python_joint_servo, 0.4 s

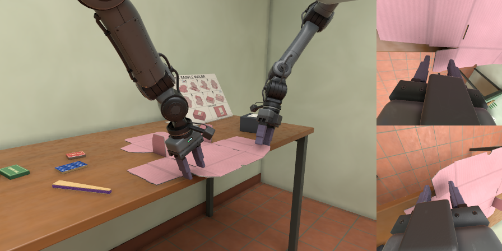R joints 63 48 -126 103 -21 -12 -49, 297 -192 33, 0 36 -93, 0 93 36, 46. L joints 45 52 -100 102 -32 -16 122, 296 183 32, 0 -37 -93, 0 -93 37, 47. Torso joints 575. Base. Camera -228 715 326, 70 -68 -22, -70 -72 0
right.servo_j([1.097, 0.845, -2.193, 1.789, -0.365, -0.214, -0.862])
right.gripper.move(0.046)
left.servo_j([0.784, 0.914, -1.750, 1.773, -0.564, -0.284, 2.129])
left.gripper.move(0.047)
torso.move(0.575)
base.move(0.000, 0.000, 0.000)

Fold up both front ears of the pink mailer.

right.servo_j([1.132, 0.819, -2.161, 1.874, -0.425, -0.272, -0.780])
left.servo_j([0.830, 0.881, -1.747, 1.859, -0.621, -0.351, 2.229])
torso.move(0.576)
